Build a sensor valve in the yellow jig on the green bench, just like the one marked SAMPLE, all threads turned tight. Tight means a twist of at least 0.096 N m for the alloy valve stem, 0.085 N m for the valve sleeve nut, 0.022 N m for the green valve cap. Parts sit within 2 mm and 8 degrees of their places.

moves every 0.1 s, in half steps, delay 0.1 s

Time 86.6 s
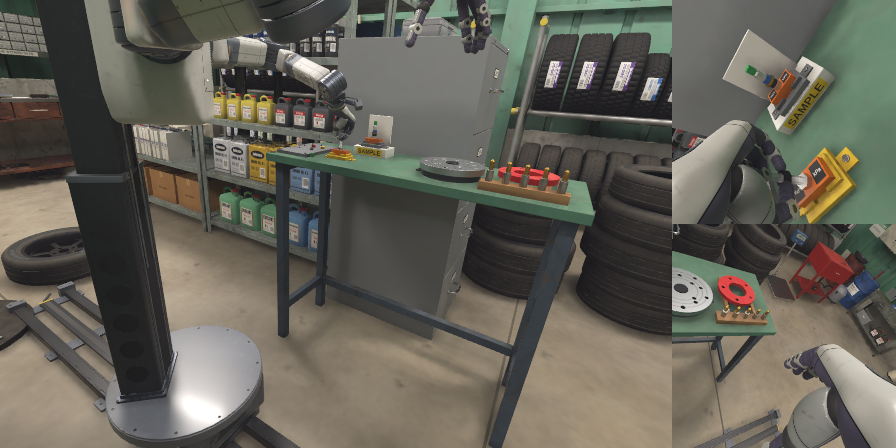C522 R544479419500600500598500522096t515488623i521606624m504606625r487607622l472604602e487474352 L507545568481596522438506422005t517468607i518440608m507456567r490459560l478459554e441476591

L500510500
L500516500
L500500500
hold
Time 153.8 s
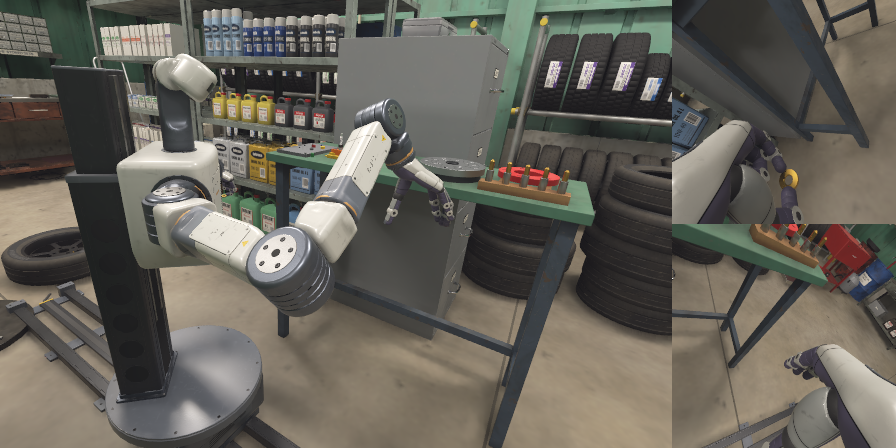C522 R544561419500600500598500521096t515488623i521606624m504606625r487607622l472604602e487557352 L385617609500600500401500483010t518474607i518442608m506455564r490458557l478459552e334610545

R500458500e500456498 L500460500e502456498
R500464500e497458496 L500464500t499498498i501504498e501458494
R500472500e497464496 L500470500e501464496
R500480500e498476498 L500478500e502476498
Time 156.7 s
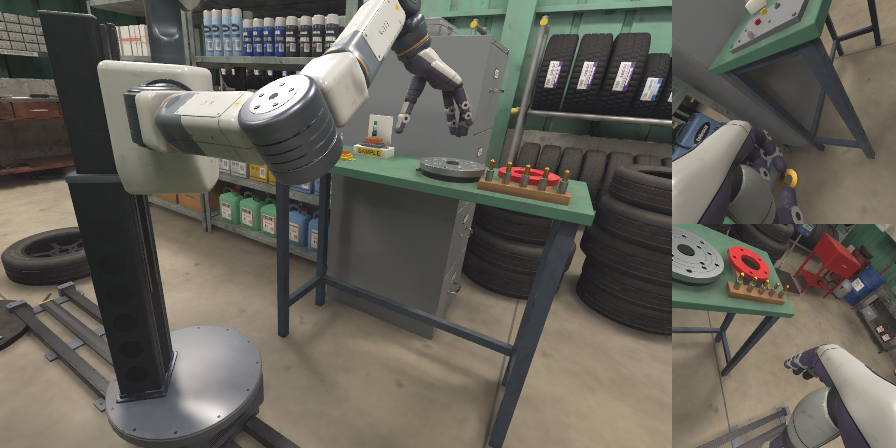C522 R544513419500600500598500521096t515488623i521606624m504606625r487607622l472604602e487508352 L385569609500600500401500483010t518474606i519442608m506455564r490458557l478459552e334561545

R500454500e500452500 L500454500e500452500
R500452500e500452500 L500452500e500452500
R500454500e500452500 L500454500e500454500
R500452500e500454500 L500452500e500454500
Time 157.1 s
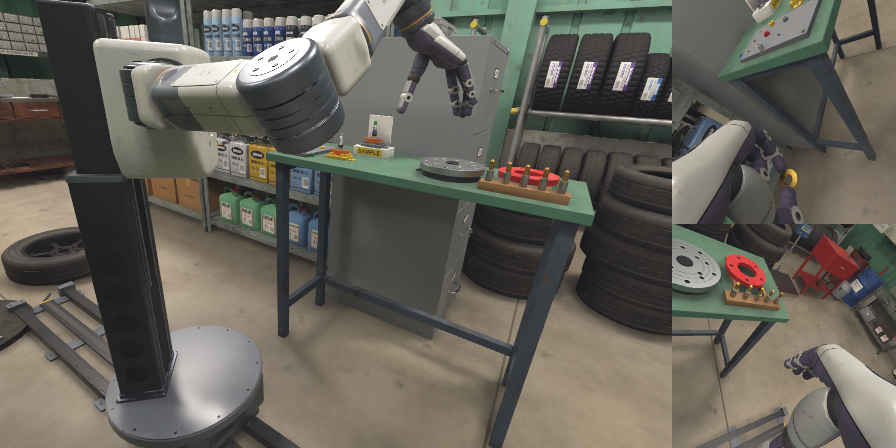C522 R544505419500600500598500521096t515488623i521606624m504606625r487607622l472604602e487502352 L385561609500600500401500483010t518474606i519442608m506455564r490458557l478459552e334554545

R500452500e500454500 L500452500e500454500
R500452500e500454500 L500452500e500452500
R500454500e500452498 L500454500e500452500
R500454500e500452500 L500454500e500454500
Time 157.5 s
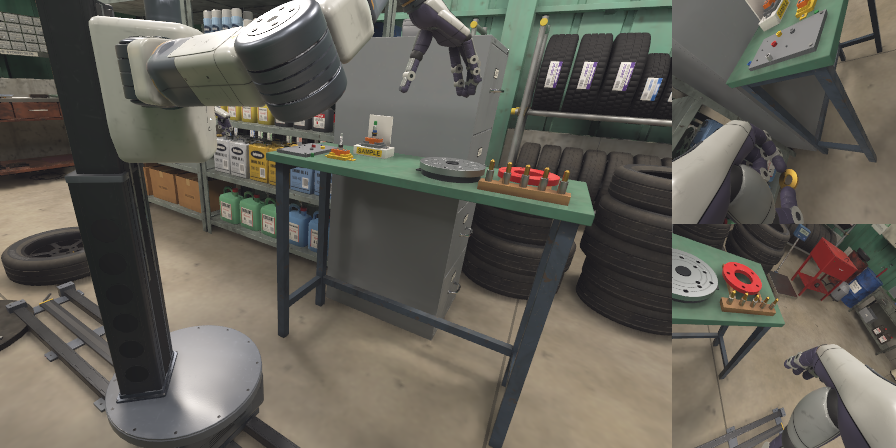C522 R544496419500600500598500521096t515488623i521606624m504606625r487607622l472604602e487493352 L385552609500600500401500483010t518474606i519442608m506455564r490458557l478459552e334545545

R500454500e500454500 L500454500e500454500
R500454500e500454500 L500452500e500454500
R500456500e500454500 L500454500e500454500
R500456500e500454500 L500456500e500454500
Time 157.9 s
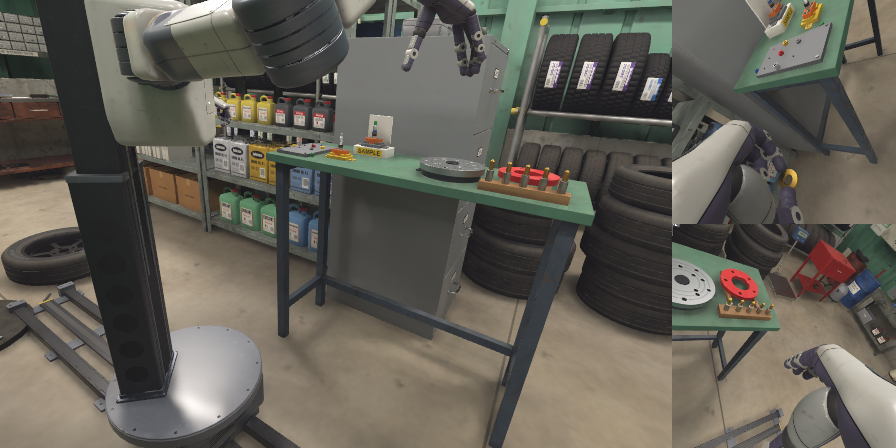C522 R544487419500600500598500521096t515488623i521606624m504606625r487607622l472604602e487484352 L385543609500600500401500483010t518474606i519442608m506455564r490458557l478459552e334537545

R500458500e500456498 L500460500e500456498
R500464500e497458496 L500466500e501458496
R500474500e497468496 L500474500e501468494
R500484500e498480498 L500484500e502480498
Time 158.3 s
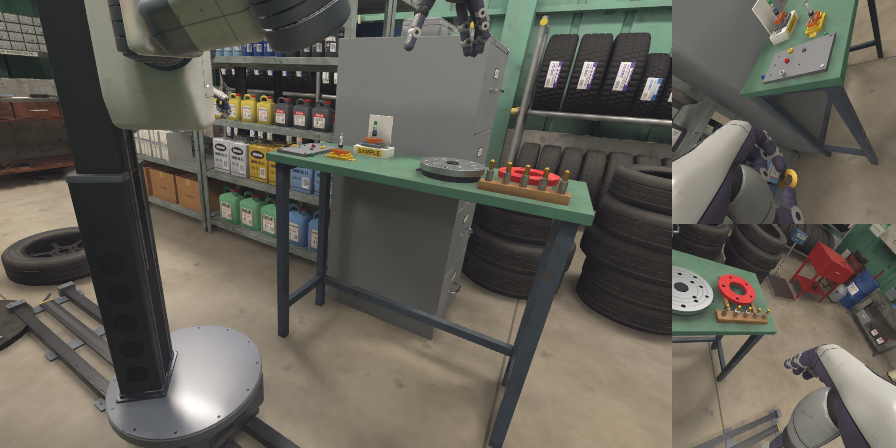C522 R544479419500600500598500522096t515488623i521606624m504606625r487607622l472604602e486474352 L385535609500600500401500483010t518474606i519442608m506455564r490458557l478459552e334527544

hold
R500498500
hold
hold
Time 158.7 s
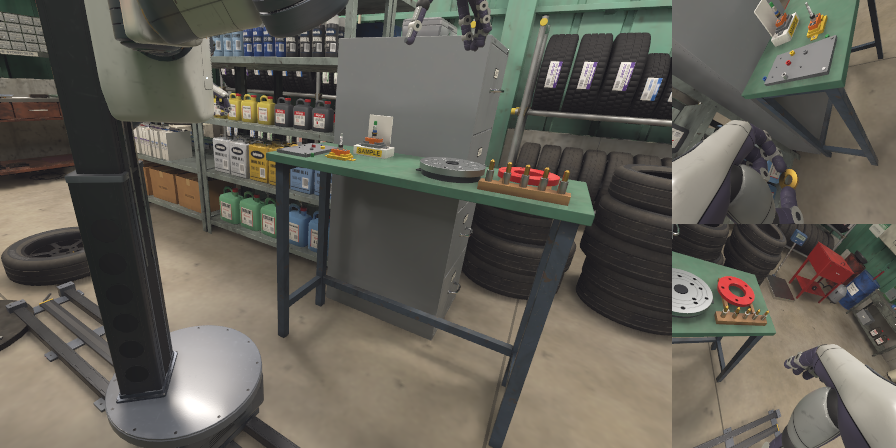C522 R544478419500600500598500522096t515488623i521606624m504606625r487607622l472604602e486473352 L385533609500600500401500483010t518474606i519442608m506455564r490458557l478459552e334526544

L521498493
L548498484498500500500
L579498473
L599498469496500501500
L614498465496498499500
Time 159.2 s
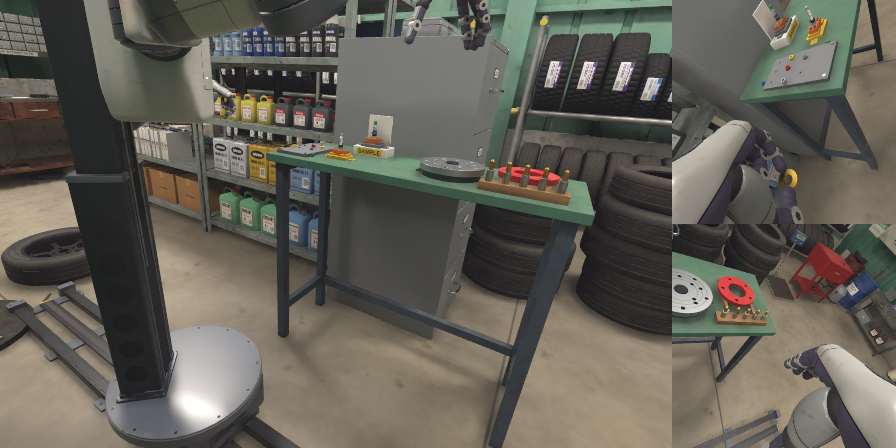C522 R544478419500600500598500521096t515488623i521606624m504606625r487607622l472604602e486473352 L392533606500600499401499483010t518474606i519442608m506455564r490458557l478459552e335527545

L624498460
L628498459498498498500
L628496459496500499500
L626496459
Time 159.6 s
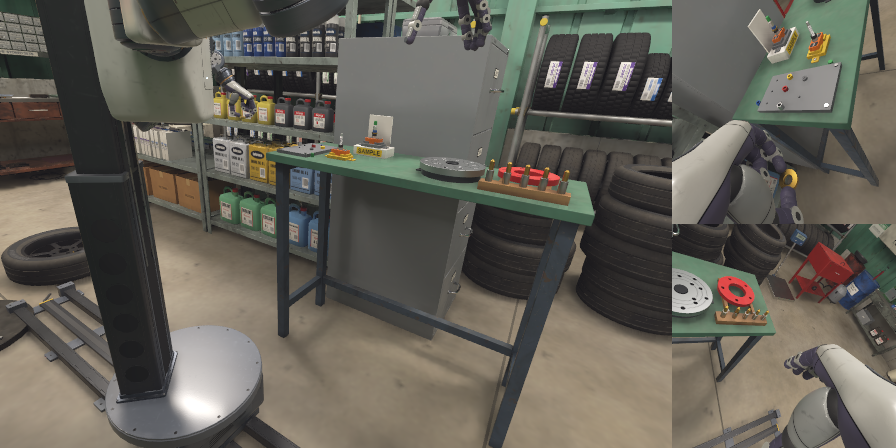C522 R544478419500600500598500521096t515488623i521606624m504606625r487607622l472604602e486473352 L415533599500600497402499482010t518474606i519442608m506455564r490458557l478459552e340528553

L628496459496498497500
L626498459
L626498459496498499500t498498499
L625498457496500499500
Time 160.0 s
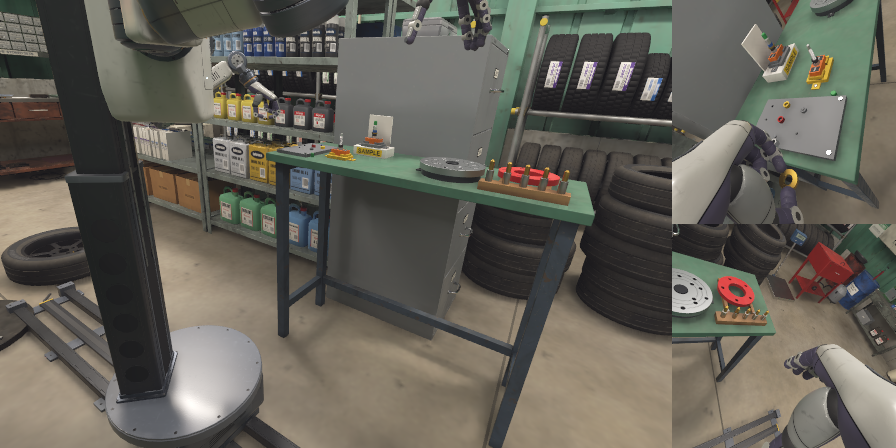C522 R544478419500600500598500521096t515488623i521606624m504606625r487607622l472604602e486473352 L439533591501600495402500481010t517474606i519442608m506455564r490458557l478459552e349527566

L628498459496500499500
L628498459496498497500
L628498461
L620498462496498497500
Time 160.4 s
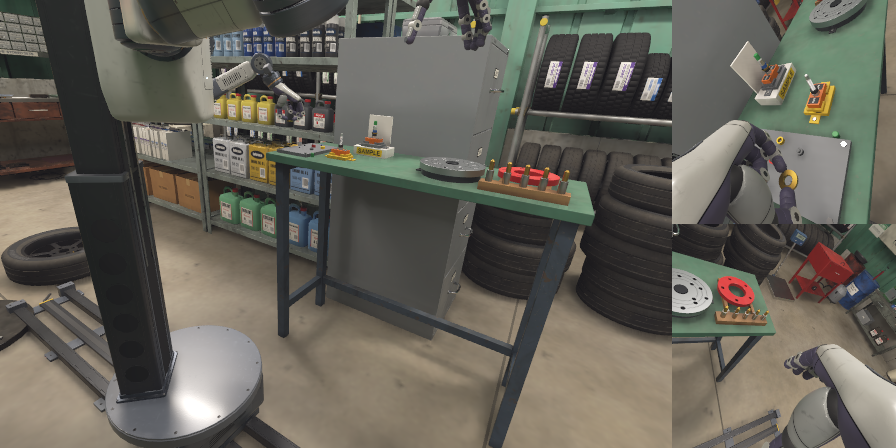C522 R544478419500600500598500521096t515488623i521606624m504606625r487607622l472604602e486473352 L463532583501600492402499481010t516474607i519442608m506455564r490458557l478459552e364519583

L610498463
L595498469
L578498478498500498500
L562498484498498498500e563474518
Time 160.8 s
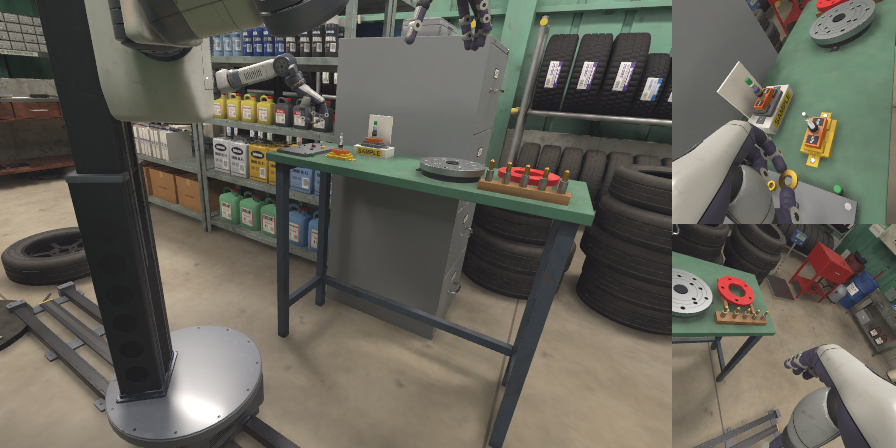C522 R544478419500600500598500521096t515488623i521606624m504606625r487607622l472604602e486473352 L485532576501600490402499481010t516474607i519442608m506455564r490458557l478459552e384498599

L556498485496498499500e566546495
L562500482e578586480
L574504478498500498500e591586472
L581508473498500498500
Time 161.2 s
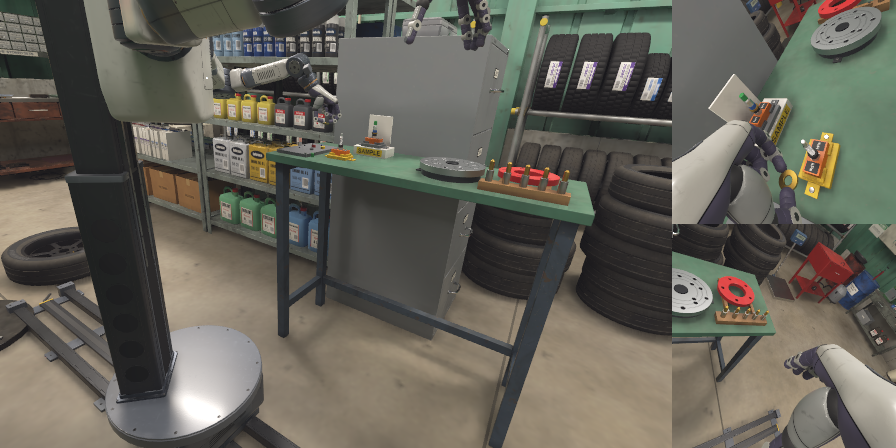C522 R544478419500600500598500521096t515488623i521606624m504606625r487607622l472604602e486473352 L497532573502599488402499480010t516474607i519442608m506455564r490458557l478459552e398509596

L566518477
L539524487
L514520496
L502510500
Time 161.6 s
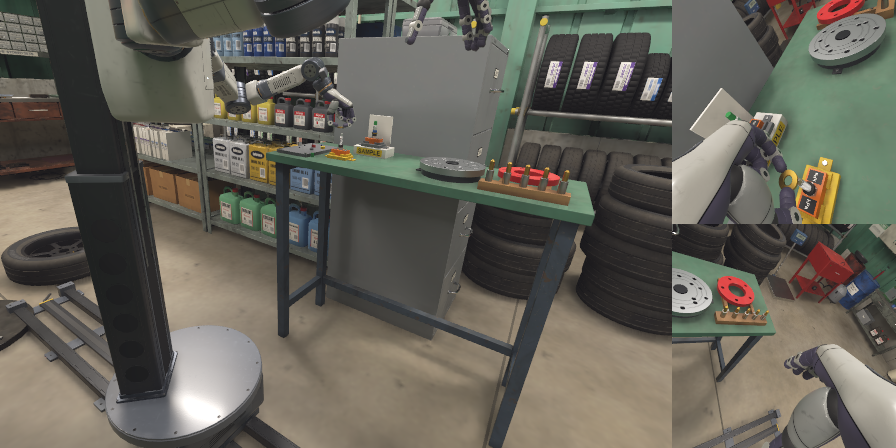C522 R545478419500600500598500521096t515488623i521606624m504606625r487607622l472604602e486473352 L508536569502599487402500480010t516474607i519442608m506455564r490458557l478459552e408516593

hold
hold
Lt501498498
hold
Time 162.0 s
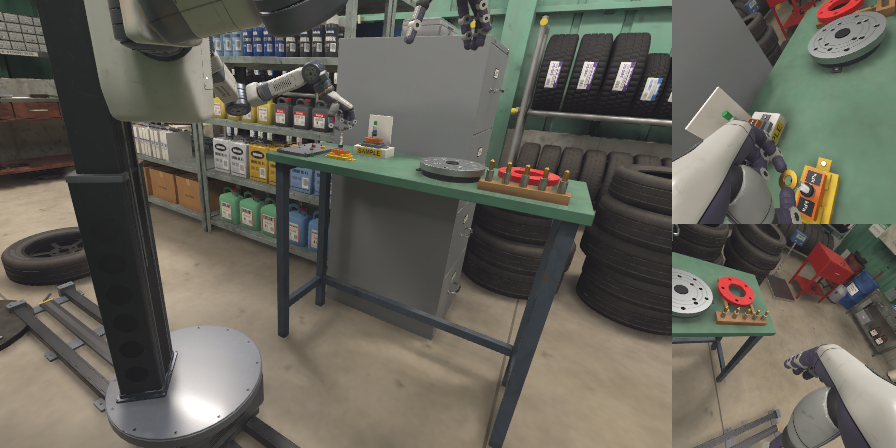C522 R544478419500600500598500521096t515488623i521606624m504606625r487607622l472604602e486473352 L508536569503599487402500480010t516474607i519442608m506455564r490458557l478459552e407516593

hold
L502500498496500501500
L503504496494500503500
L504508497
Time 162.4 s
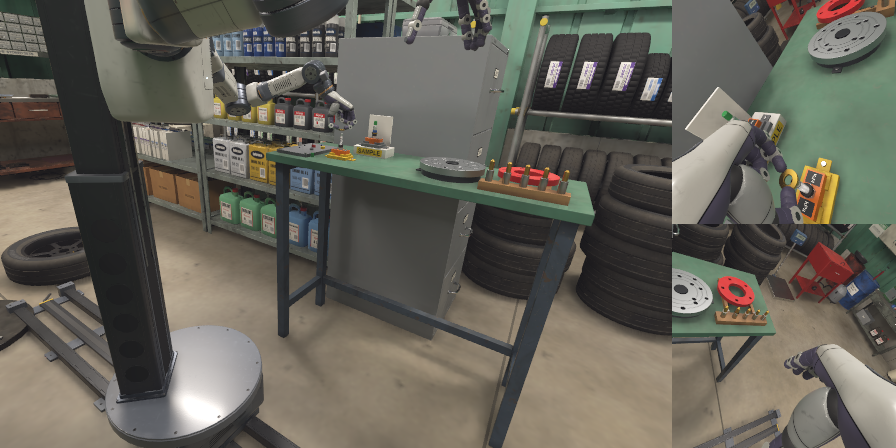C522 R544478419500600500598500521096t515488623i521606624m504606625r487607622l472604602e486473352 L508536568502599486402499480010t517474607i519442608m506455564r490458557l478459552e408516592

L502512498
L500514500
L498514500
L498512500
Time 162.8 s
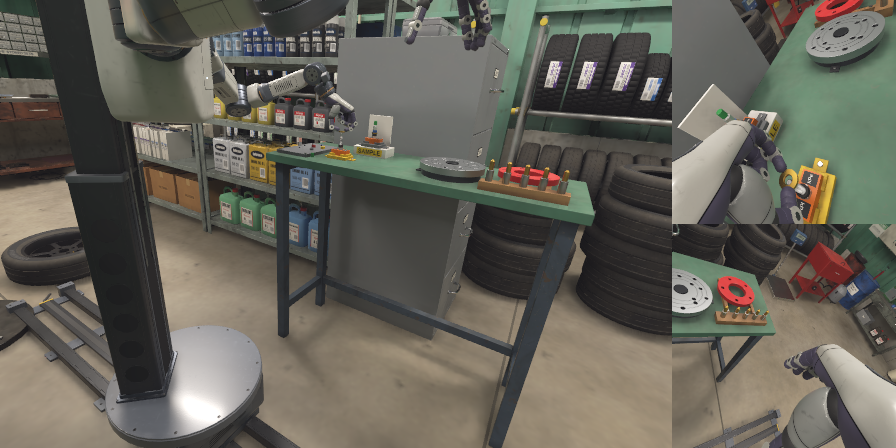C522 R544478419500600500598500521096t515488623i521606624m504606625r487607622l472604602e486473352 L508538568501599485402498480010t517474607i519442608m506455564r490458557l478459552e408517592

L500512500
L500510500
L500508500
L500506500
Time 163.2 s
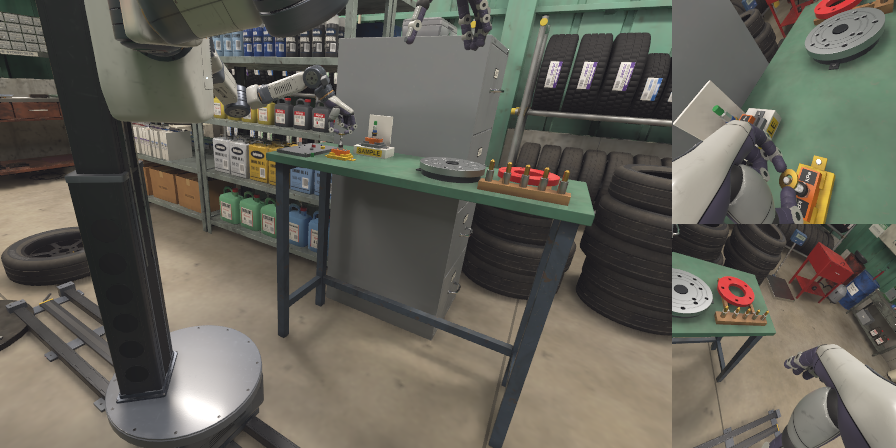C522 R544478419500600500598500521096t515488623i521606624m504606625r487607622l472604602e486473352 L508541568501599485402498480010t517474607i519442608m506455564r490458557l478459552e407518592

L500504500
L500506500
L500510500
L500512500
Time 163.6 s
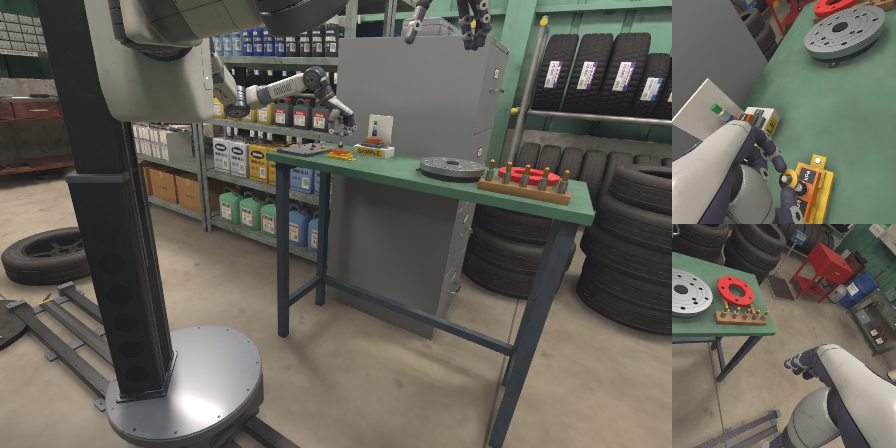C522 R544478419500600500598500521096t515488623i521606624m504606625r487607622l472604602e486473352 L508542568502599485402498480010t517474607i519442608m506455564r490458557l478459552e407518592

L500516500
L500500500
hold
hold
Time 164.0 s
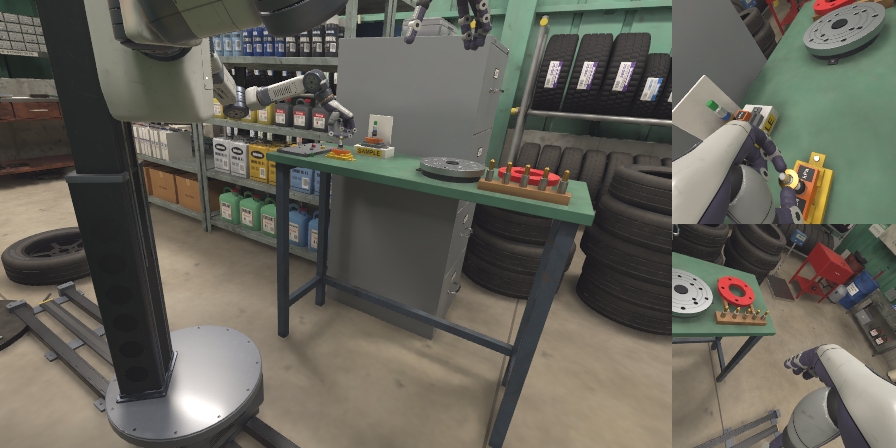C522 R544478419500600500598500521096t515488623i521606624m504606625r487607622l472604602e486473352 L508543568501599485402498480010t517474606i519442608m506455564r490458557l478459552e406518592

hold
hold
hold
L502500500
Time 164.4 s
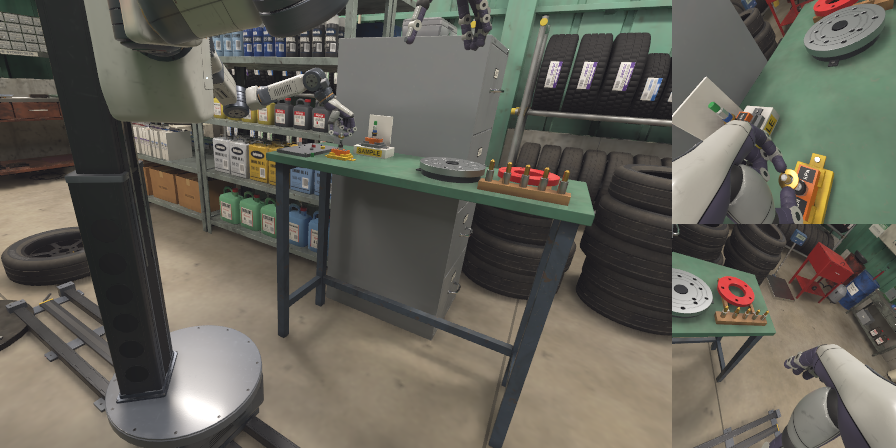C522 R544478419500600500598500521096t515488623i521606624m504606625r487607622l472604602e486473352 L508543568501599485402498480010t517474606i519442608m506455564r490458557l478459552e406518592

L502504500
L502508500
L500512500
L500514500
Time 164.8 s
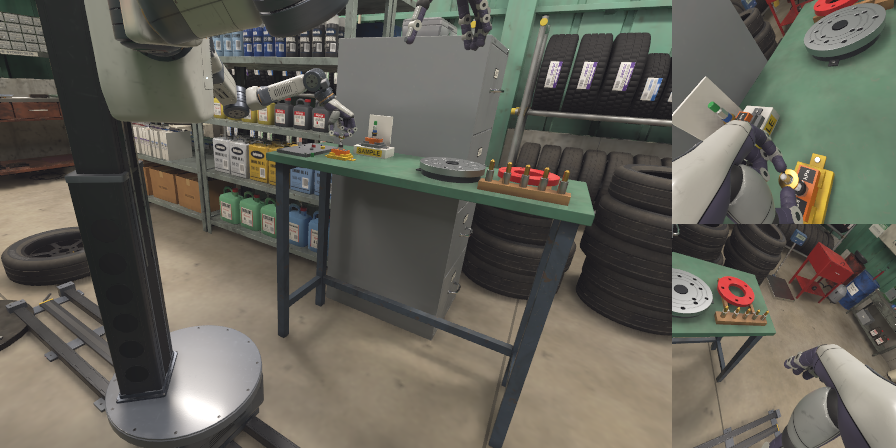C522 R544478419500600500598500521096t515488623i521606624m504606625r487607622l472604602e486473352 L508543568501599485402498480010t517474606i519442608m506455564r490458557l478459552e407518591

L500514500
L500514500
L500512500
L500514500
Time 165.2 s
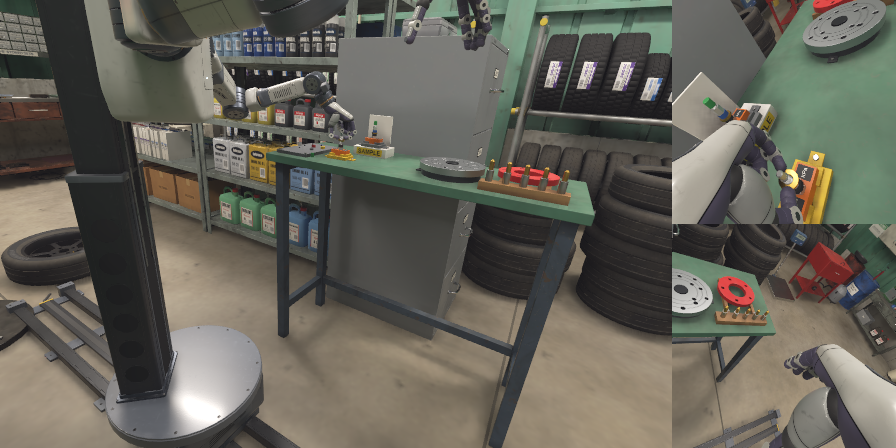C522 R544478419500600500598500521096t515488623i521606624m504606625r487607622l472604602e486473352 L508546568501599485402498480010t517474606i519442608m506455564r490458557l478459552e406519591

L500514500
L500514500
L500510500
hold
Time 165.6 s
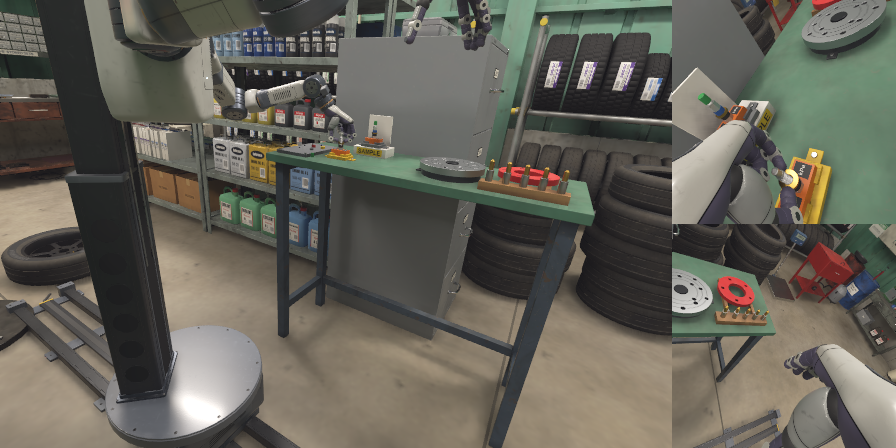C522 R544478419500600500598500521096t515488623i521606624m504606625r487607622l472604602e486473352 L508548568501599485402498480010t517474606i519442608m506455564r490458557l478459552e405520591

L502504500
L502504500
hold
hold
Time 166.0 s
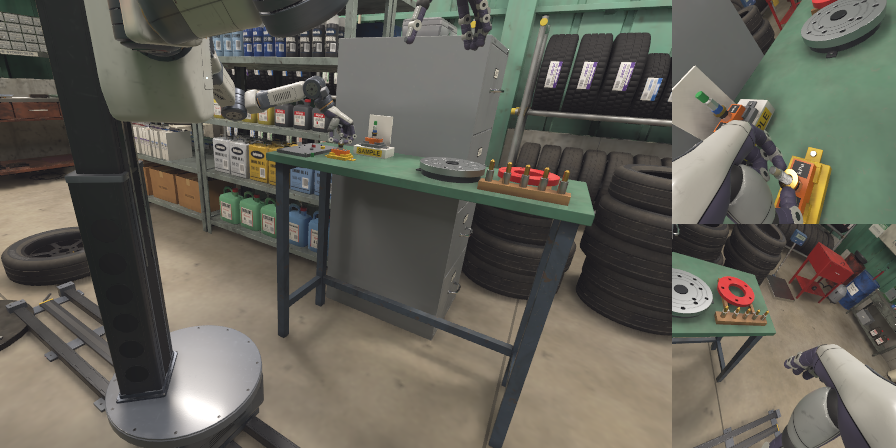C522 R544478419500600500598500521096t515488623i521606624m504606625r487607622l472604602e486473352 L508549568501599485402498480010t517474606i519442608m506455564r490458557l478459552e405520591

Lt499499499i500502499
Lt500499500i500501500
Lt500502500i500498500
Lt500505501i500496500
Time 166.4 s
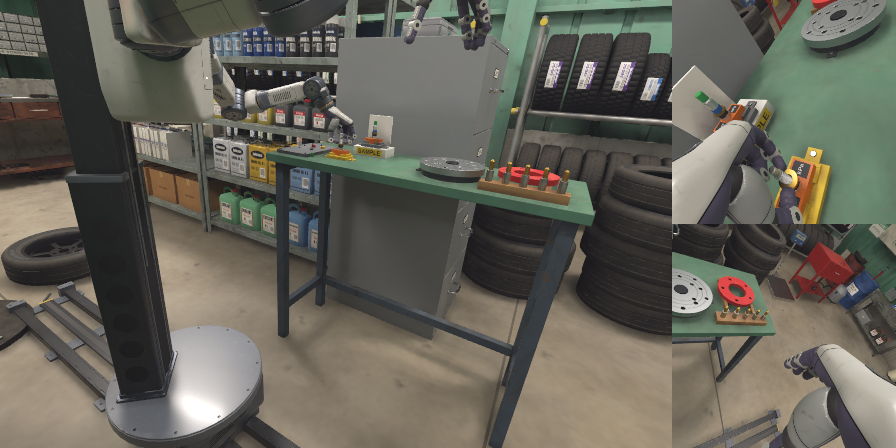C522 R544478419500600500598500521096t515488623i521606624m504606625r487607622l472604602e486473352 L508549568501599485402498480010t517474607i518442608m506455564r490458557l478459552e405520591

Lt500508501i499487500m500500502r500501502l500500501
Lt499504500m500501505r500502503l500501504
Lt500499499i499492500m500501507r501503504l500501503
Lm500501507r501502504l501503503
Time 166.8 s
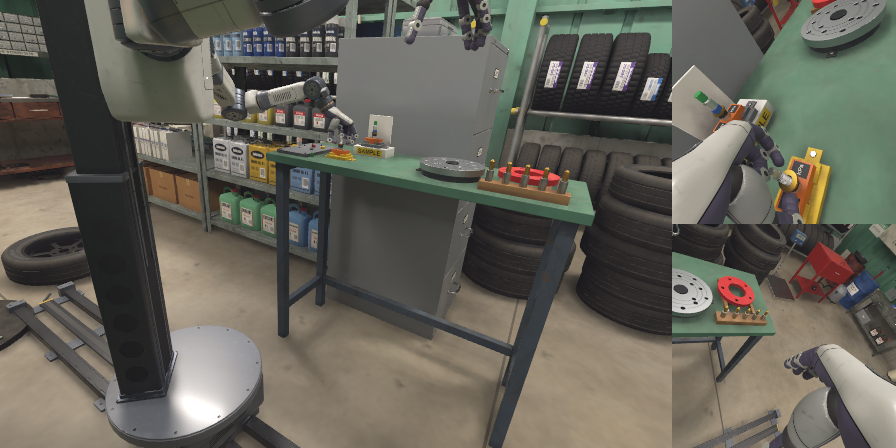C522 R544478419500600500598500521096t515488623i521606624m504606625r487607622l472604602e486473352 L508549568501599485402498480022t517481607i518432608m506456566r490459559l478459553e405520590

Ll501501503
Lt500499500i499500500m500500503r500500502l501501503
L500490500r500500502
L498468500l500500502
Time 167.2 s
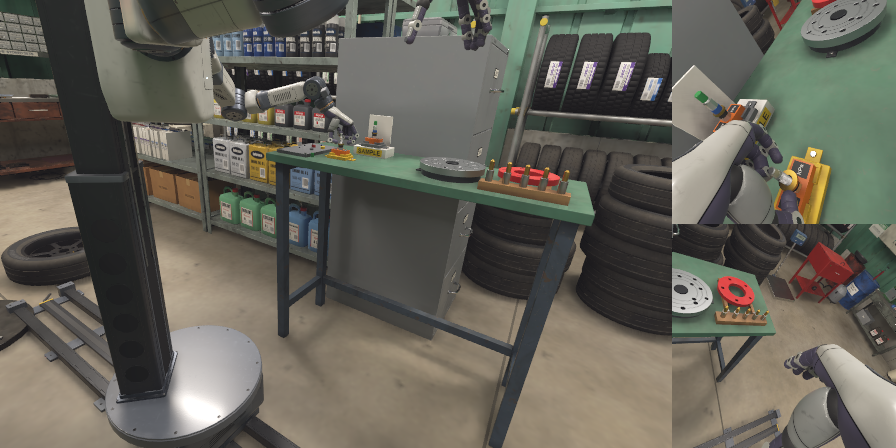C522 R544478419500600500598500521096t515488623i521606624m504606625r487607622l472604602e486473352 L508549568501599485402498480020t517478606i517429608m506457574r491461563l479461558e405520591

L498444500
L500426500r499499501
L499428508500502500500
L493448521500508500500r500499501
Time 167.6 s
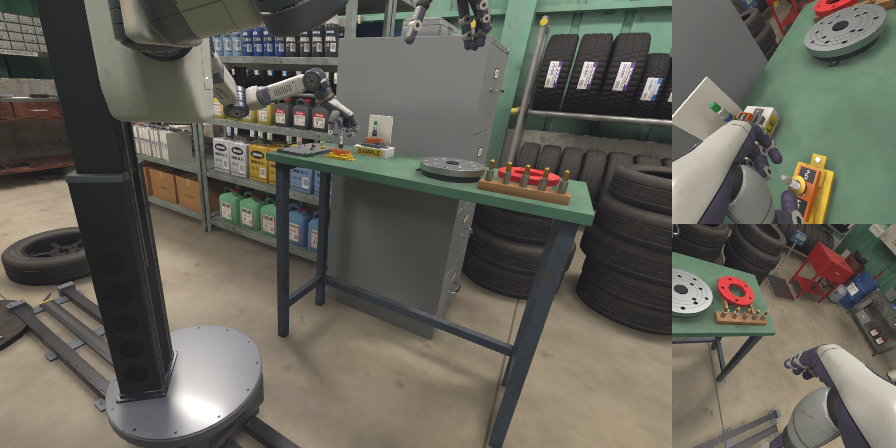C522 R544478419500600500598500521096t515488623i521606624m504606625r487607622l472604602e486473352 L508539568502599485402499480019t517477607i517429608m506457574r490461565l479461559e408516592

L486480544502516500500
L477508570504526499500
L470526593506534499500
L464536608508540499500
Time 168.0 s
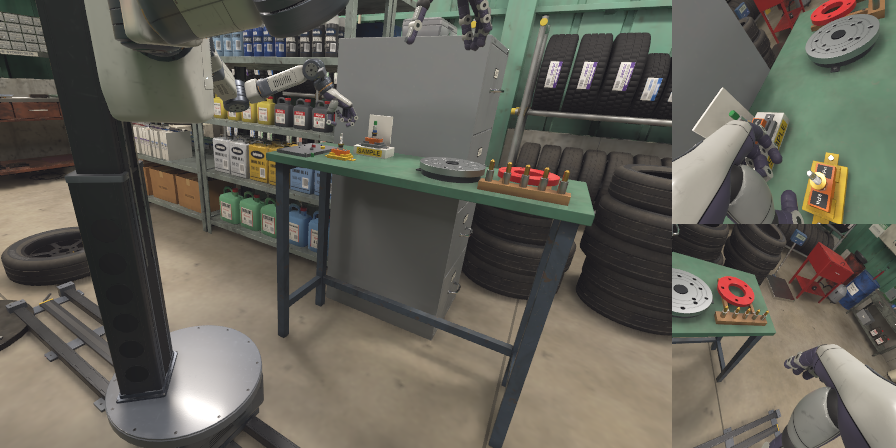C522 R544478419500600500598500521096t515488623i521606624m504606625r487607622l472604602e486473352 L505535578500599487400499492019t517477607i517429608m506457574r490460566l479461559e402511596

L461542614510542499500
L461546618510544499500
L459546618510544497500
L459546618508544497500
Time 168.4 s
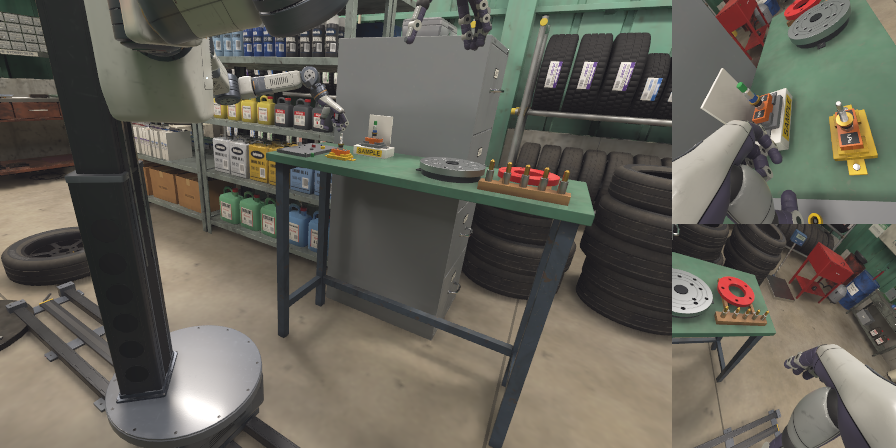C522 R544478419500600500598500521096t515488623i521606624m504606625r487607622l472604602e486473352 L498543600498600492402499519019t517477607i517429608m506457574r490460566l479461559e396507597

L459544616509544495500
L466540607507542495500
L470534593508536497500
L475528572506528497500
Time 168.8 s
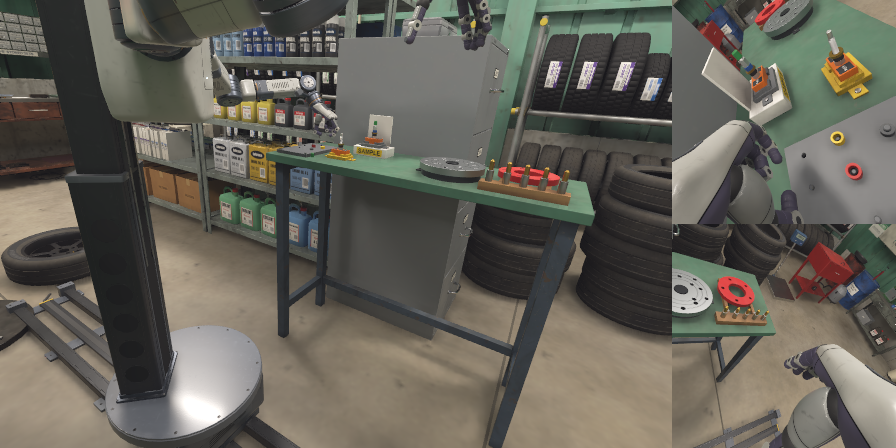C522 R544478419500600500598500521096t515488623i521606624m504606625r487607622l472604602e486473352 L491550619499600497409501542019t517477607i517429608m506457574r490460566l479461559e399509597

L482518547506520499500
L491510523
hold
hold
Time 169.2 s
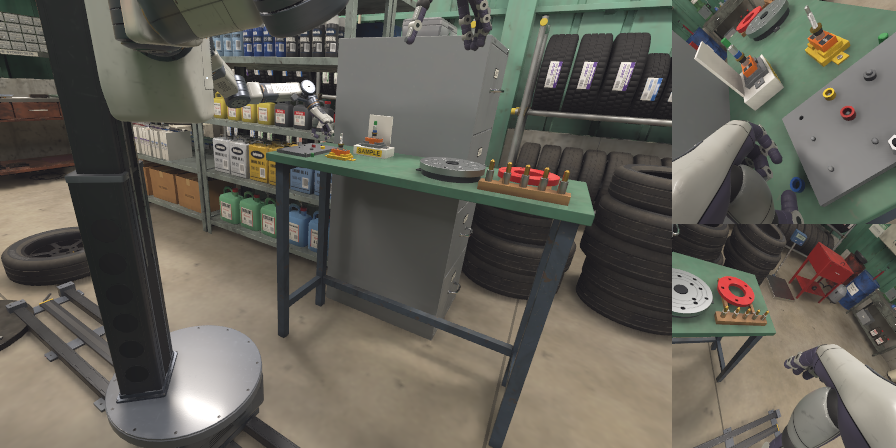C522 R544478419500600500598500521096t515488623i521606624m504606625r487607622l472604602e486473352 L487554629500600499416500555019t517477607i517429608m506457574r490460566l479461559e406509596

hold
L498514500t500499500i500502500
L498528500t500496499i501504499m500500498r500500499l500499499
L498538500t500499499i500501499m500499500r499500500l501500500
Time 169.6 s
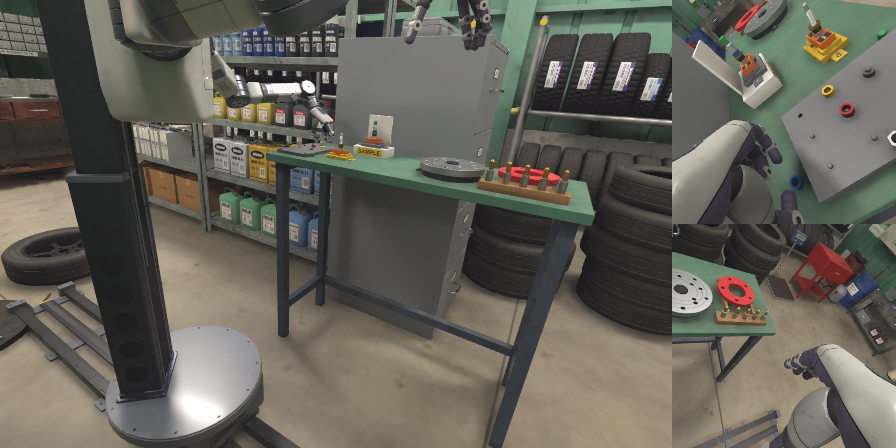C522 R544478419500600500598500521096t515488623i521606624m504606625r487607622l472604602e486473352 L487557629500600500416500555018t517476606i517431608m506457574r490460565l478461559e406510596

L498534500t500496499i500503499m500500498r500500499l500500499
L500526500t500501500i500501500m500500501r500500501l500500501
L500516500t500498500i500503500m500500499r500500499l500500499
Lt500501501i500499501m500500502r500500501l500500501
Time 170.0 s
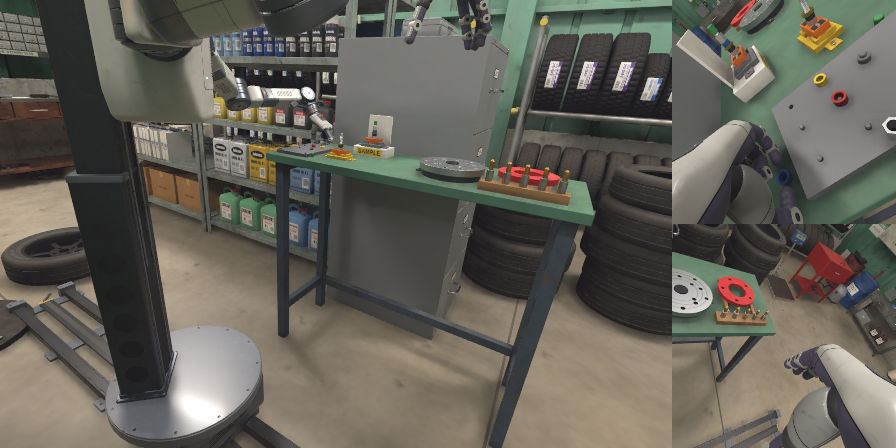C522 R544478419500600500598500521096t515488623i521606624m504606625r487607622l472604602e486473352 L487562629500600500416500555015t517474606i517433607m506457573r490460565l478461559e406512595

L500502500t500500501m500500501
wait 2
Lt500495500i500505501
L500502500
Lt501495500
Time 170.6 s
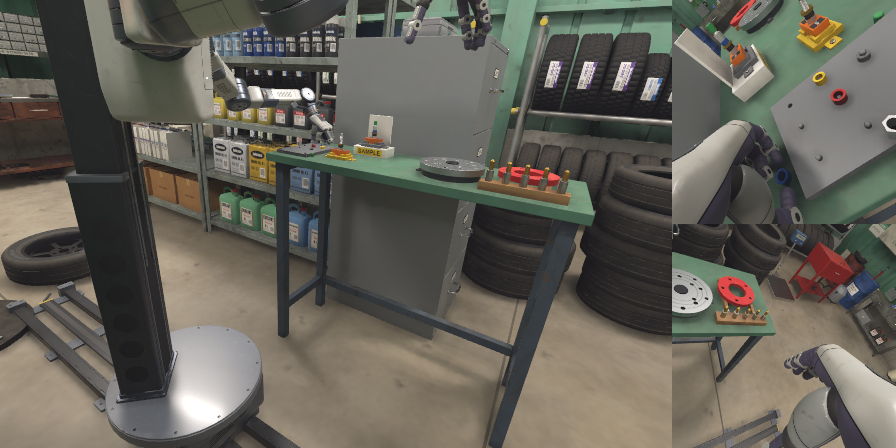C522 R544478419500600500598500521096t515488623i521606624m504606625r487607622l472604602e486473352 L487562629500600500416500555012t517472607i517434608m506457574r490460566l478461560e406512595

Li501505500
Li501505500
Lt500503500i501505500
Lt500502500i500501500
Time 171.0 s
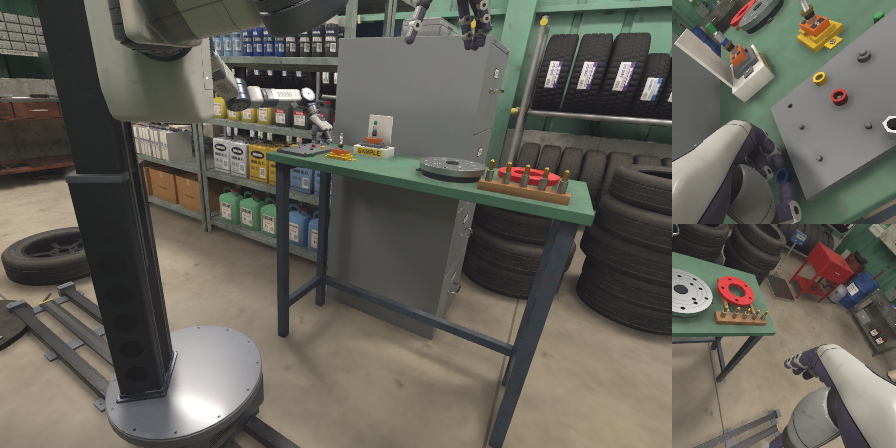C522 R544478419500600500598500521096t515488623i521606624m504606625r487607622l472604602e486473352 L487562629500600500416500555006t518469607i518440608m506457574r490460566l478461560e406512595

Lt500498499i500501499m500500499r500500499l501500499
Lt500495498i500503498m500500497r500500497l501500497
Lt500494498i500504498
Li501505498m500500497r500500497
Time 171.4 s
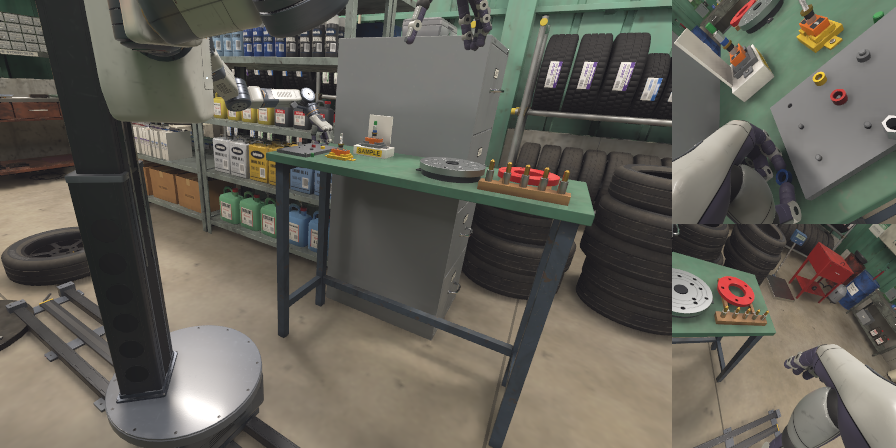C522 R544478419500600500598500521096t515488623i521606624m504606625r487607622l472604602e486473352 L487562629500600500416500555005t518468606i518441607m506456572r490460564l479461558e406512595

Lm500500497r500500497l501500497
L500496502m500500497
L500484500m500500497r500500497
L503468494m500500497r500500497l500500498
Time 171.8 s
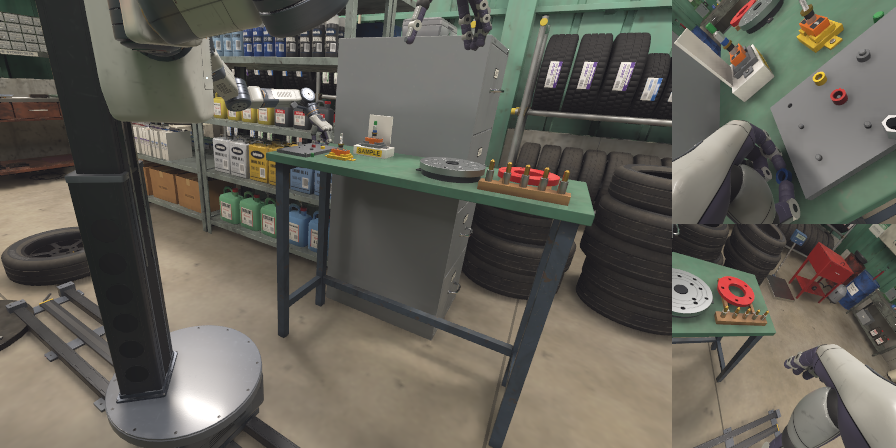C522 R544478419500600500598500521096t515488623i521606624m504606625r487607622l472604602e486473352 L487562629500600500416500555004t518467606i519441608m506456569r490460561l479461555e406512595

L506454481
L513452458m500500497r500499498l500499498
L521454433
L531458411
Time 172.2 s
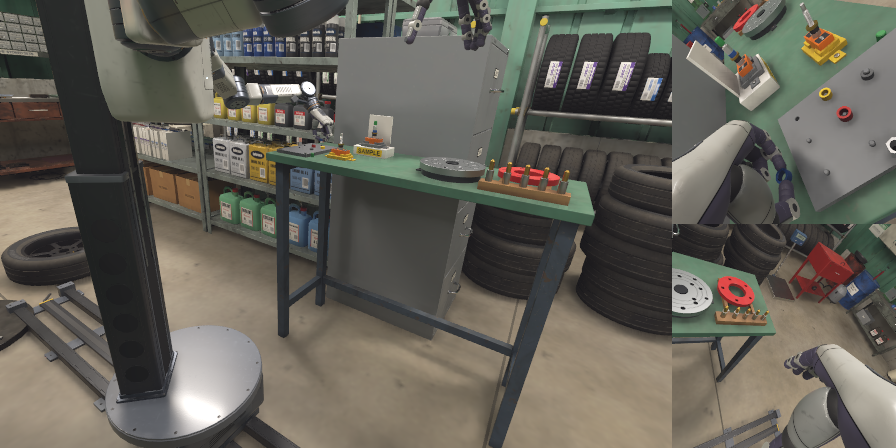C522 R544478419500600500598500521096t515488623i521606624m504606625r487607622l472604602e486473352 L488555626500600500416500555004t518467606i519441608m506456566r491460558l479461553e404510596

L535460397m500499498r499499499l500499499
L536462392
L536460388
L536460388t500498499r500499499l500499499
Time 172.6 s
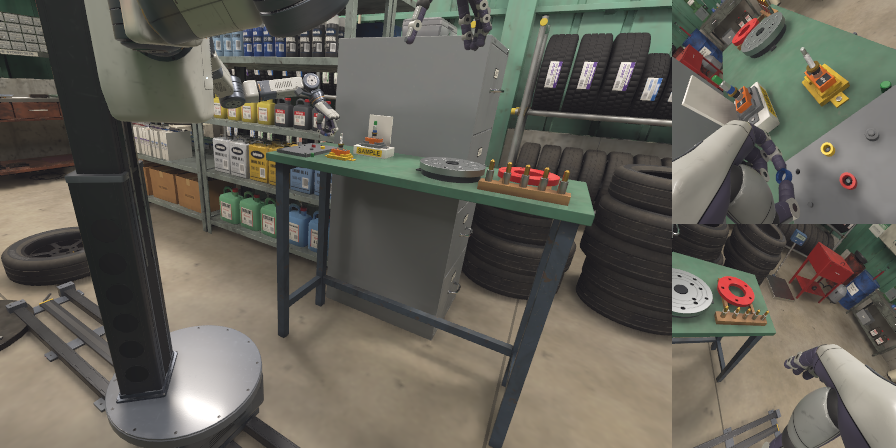C522 R544478419500600500598500521096t515488623i521606624m504606625r487607622l472604602e486473352 L494547608500600501416499555004t518467606i519441608m506456563r490459557l479459552e401510596

L538460388
L538462390
L537462394i501506497r500498499
L531468401
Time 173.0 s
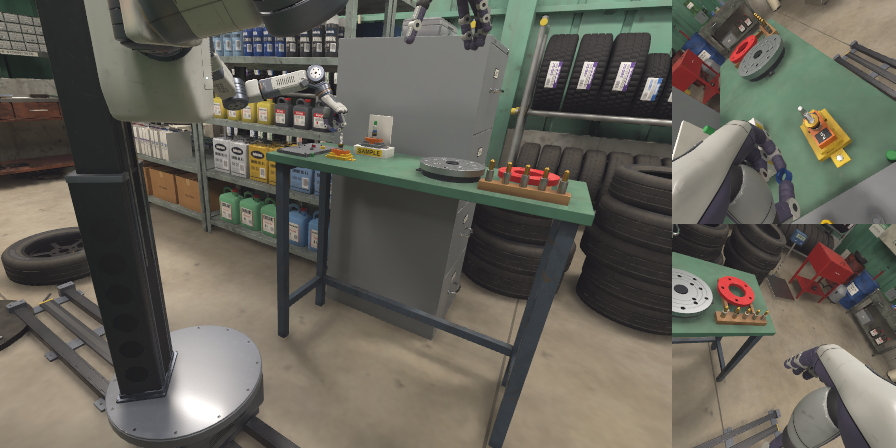C522 R544478419500600500598500521096t515488623i521606624m504606625r487607622l472604602e486473352 L502539584500600500416500554004t518467606i519441608m506455563r490458556l478458551e407512595

L527476414
L522492435
L515510460
L508518481
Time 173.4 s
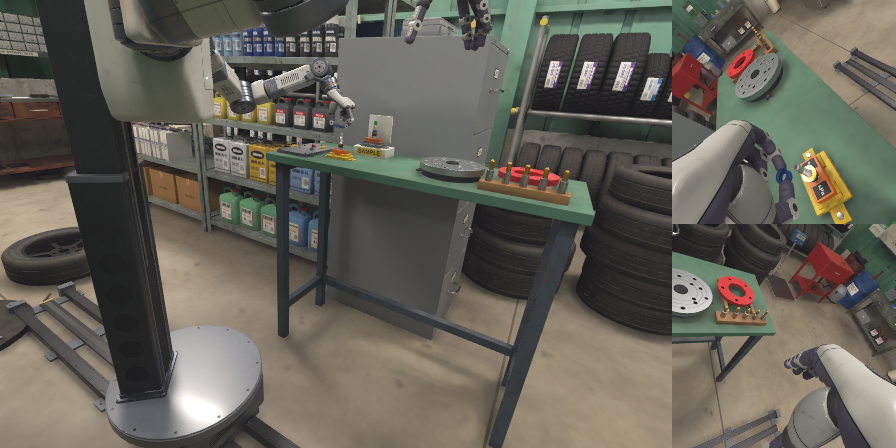C522 R544478419500600500598500521096t515488623i521606624m504606625r487607622l472604602e486473352 L507535570500600500416500555004t518467606i519441608m506455563r490457556l478458551e412514593

L501514494
hold
hold
L500500500
